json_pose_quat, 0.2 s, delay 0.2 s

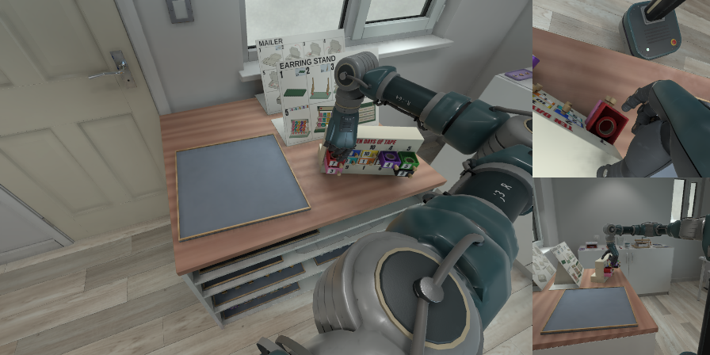R 283 -615 975, 33 -44 -84, -50 67 -55, 53, tips 15 0 125, 15 93 126, 7 44 74, -10 40 66, -22 39 60. Base. Head -50 48. Camera 101 -67 1422, 43 -51 -74, -77 -64 0
{"arm": {"position": [0.283, -0.615, 0.975], "rotation": [0.089, -0.301, 0.909, -0.273], "gripper": 0.053, "thumb": [0.015, 0.000, 0.125], "index": [0.015, 0.093, 0.126], "middle": [0.007, 0.044, 0.074], "ring": [-0.010, 0.040, 0.066], "little": [-0.022, 0.039, 0.060]}, "base": [0.000, 0.000, 0.000], "head": [-0.872, 0.833]}

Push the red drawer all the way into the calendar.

{"arm": {"position": [0.284, -0.614, 0.965], "rotation": [0.097, -0.305, 0.903, -0.287], "middle": [0.007, 0.043, 0.074], "ring": [-0.010, 0.039, 0.066], "little": [-0.021, 0.039, 0.060]}}
